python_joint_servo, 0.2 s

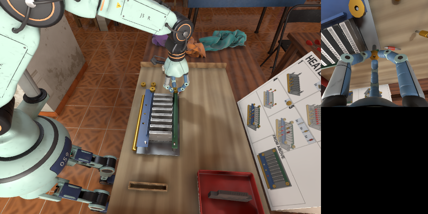R joints -26 32 78 -5 60 -15, 508 246 93, 1 0 -100, 73 68 1, 19, tips 0 -17 146, 15 9 146, -15 9 147. Torso joints 217. Base. Camera 488 -250 566, -6 63 -77, 100 5 -3
arm.servo_j([-0.447, 0.565, 1.363, -0.093, 1.051, -0.259])
arm.gripper.move(0.019)
arm.move_thumb(0.000, -0.017, 0.146)
arm.move_index(0.015, 0.009, 0.146)
arm.move_middle(-0.015, 0.009, 0.147)
torso.move(0.217)
base.move(0.000, 0.000, 0.000)

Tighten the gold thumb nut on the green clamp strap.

arm.servo_j([-0.448, 0.556, 1.357, -0.092, 1.065, -0.263])
arm.move_thumb(0.000, -0.018, 0.146)
arm.move_index(0.016, 0.009, 0.146)
arm.move_middle(-0.016, 0.010, 0.147)
